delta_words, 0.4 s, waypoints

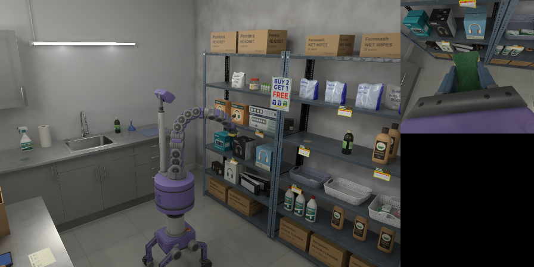R 300 741 2453, 42 69 59, 81 0 -58, 46. Base. Camera 2003, 0 30 96, 100 0 0

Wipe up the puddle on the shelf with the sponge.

R left 2 away 3 tipaway 0 close 1 B522496491
